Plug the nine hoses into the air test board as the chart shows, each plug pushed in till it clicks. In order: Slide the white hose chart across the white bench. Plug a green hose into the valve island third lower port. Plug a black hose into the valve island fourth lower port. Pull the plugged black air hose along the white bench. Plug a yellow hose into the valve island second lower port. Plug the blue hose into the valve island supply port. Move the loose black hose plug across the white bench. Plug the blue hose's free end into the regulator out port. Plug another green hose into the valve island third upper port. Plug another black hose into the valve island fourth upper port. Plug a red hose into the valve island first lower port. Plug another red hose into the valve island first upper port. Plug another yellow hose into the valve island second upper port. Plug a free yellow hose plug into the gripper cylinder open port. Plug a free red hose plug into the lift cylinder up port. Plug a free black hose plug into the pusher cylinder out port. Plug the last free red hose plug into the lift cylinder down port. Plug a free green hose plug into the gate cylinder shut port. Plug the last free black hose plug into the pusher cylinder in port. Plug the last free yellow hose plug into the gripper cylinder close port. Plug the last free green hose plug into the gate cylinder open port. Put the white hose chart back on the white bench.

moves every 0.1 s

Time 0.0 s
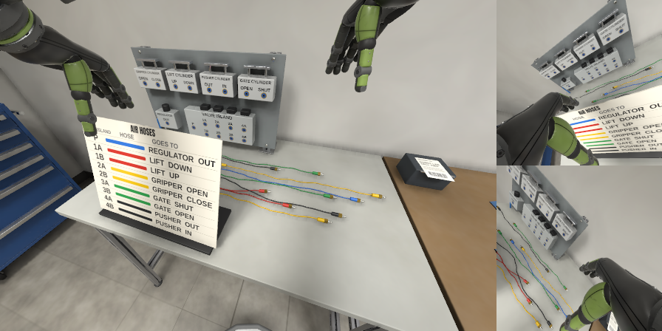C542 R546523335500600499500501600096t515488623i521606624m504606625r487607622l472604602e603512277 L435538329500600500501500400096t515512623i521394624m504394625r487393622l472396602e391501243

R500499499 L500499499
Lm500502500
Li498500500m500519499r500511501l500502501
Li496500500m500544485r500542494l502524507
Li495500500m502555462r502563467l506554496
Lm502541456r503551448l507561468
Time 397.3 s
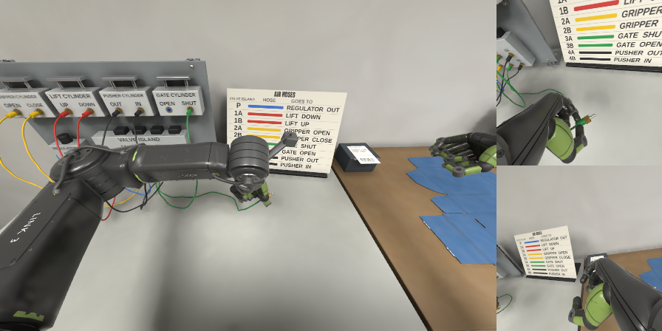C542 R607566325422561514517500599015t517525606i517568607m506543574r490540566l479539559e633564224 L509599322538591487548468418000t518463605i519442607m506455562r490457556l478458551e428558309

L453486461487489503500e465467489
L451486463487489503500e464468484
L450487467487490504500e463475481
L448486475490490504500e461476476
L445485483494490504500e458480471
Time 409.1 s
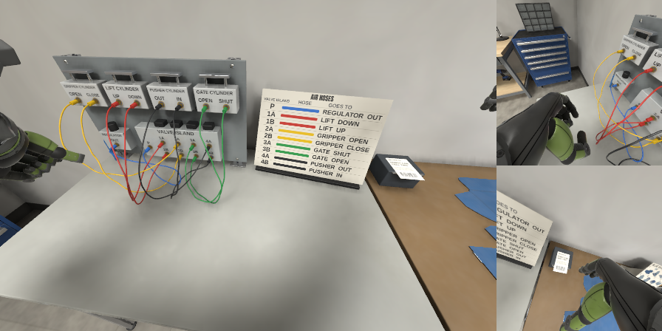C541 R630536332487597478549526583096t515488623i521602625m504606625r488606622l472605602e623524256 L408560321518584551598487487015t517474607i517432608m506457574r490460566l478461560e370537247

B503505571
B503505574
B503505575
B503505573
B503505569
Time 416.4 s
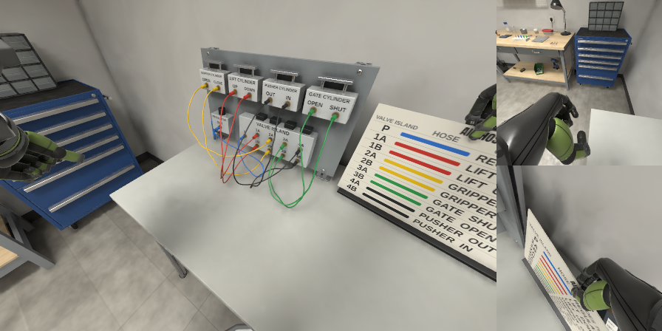C542 R621550326487595471541531586000t520546622i519559625m504554625r488548620l472554610e627533254 L408560321518584551598487487015t517474607i517432608m506457574r490460566l478461560e369536244

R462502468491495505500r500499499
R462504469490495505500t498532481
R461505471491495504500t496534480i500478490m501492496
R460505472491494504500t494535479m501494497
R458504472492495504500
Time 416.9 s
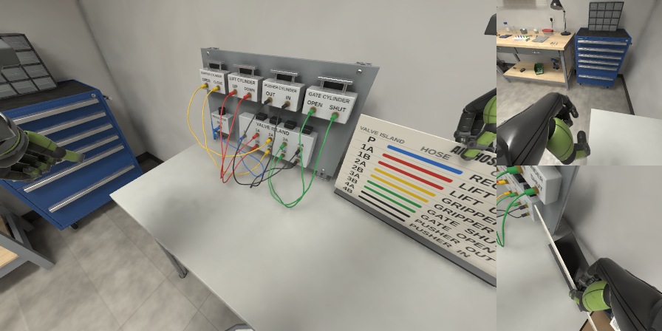C541 R600550310487590459531543585000t522542624i516559625m503553623r488547619l472554610e629534251 L408560321518584551598487487015t517474607i517432608m506457574r490460566l478461560e369536244

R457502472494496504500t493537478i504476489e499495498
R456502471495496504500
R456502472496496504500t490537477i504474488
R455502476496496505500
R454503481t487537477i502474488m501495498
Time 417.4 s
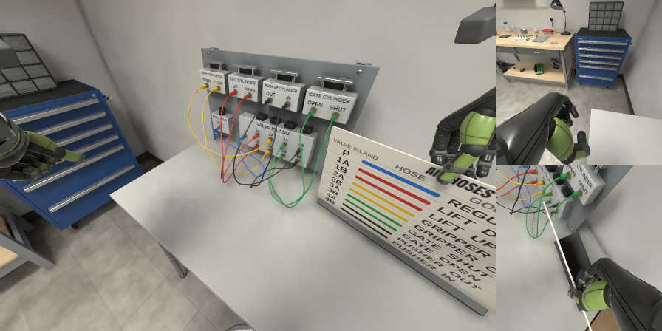C541 R578551296491590458527543586000t525541624i517561625m503552623r488547619l472554610e627531251 L408560321518584551598487487015t517474607i517432608m506457574r490460566l478461560e370537245

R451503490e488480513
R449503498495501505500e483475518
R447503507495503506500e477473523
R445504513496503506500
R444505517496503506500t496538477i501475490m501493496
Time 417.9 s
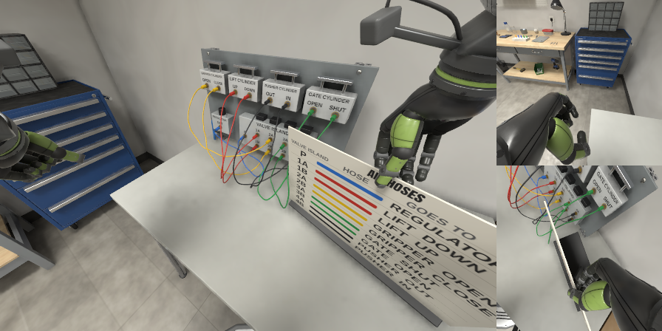C541 R553551296490590458531543585000t526541624i519561625m504551623r488547619l472554610e616515262 L408560321518584551598488487015t517474607i517432608m506457574r490460566l478461560e370537245

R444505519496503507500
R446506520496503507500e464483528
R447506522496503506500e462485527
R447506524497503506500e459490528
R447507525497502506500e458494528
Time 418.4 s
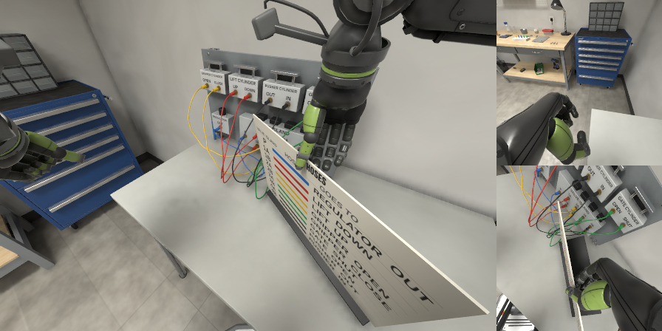C541 R525551306486590458536544582000t532542623i520560625m505544619r488547619l472554610e594503277 L408560321518584551598488487015t517474607i517432608m506457574r490460566l478461560e370537245

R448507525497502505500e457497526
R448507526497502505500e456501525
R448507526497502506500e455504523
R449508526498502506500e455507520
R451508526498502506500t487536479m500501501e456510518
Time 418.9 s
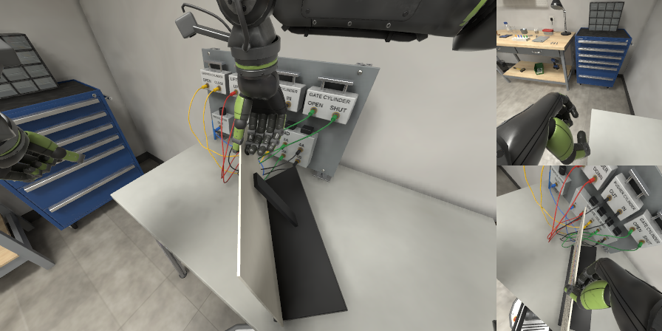C541 R499551318484589458540545580000t537543621i519559625m505544619r488547619l472554610e567501288 L408560321518584551598487487015t517474607i517432608m506457574r490460566l478461560e370537245

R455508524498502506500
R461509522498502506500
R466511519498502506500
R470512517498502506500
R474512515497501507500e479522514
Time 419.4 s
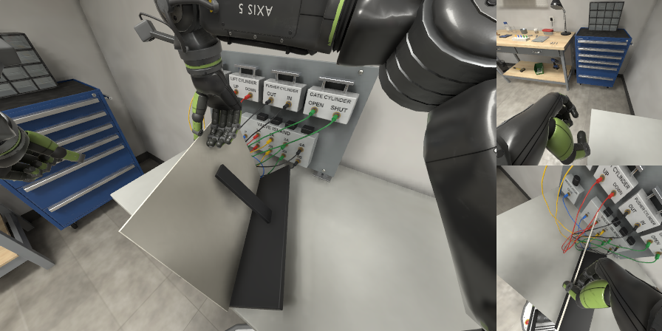C541 R479554328482588456542547578000t543546619i519557625m505545620r488547619l472554610e545507293 L408560321518584551598487487015t517474607i517432608m506457574r490460566l478461560e371536245

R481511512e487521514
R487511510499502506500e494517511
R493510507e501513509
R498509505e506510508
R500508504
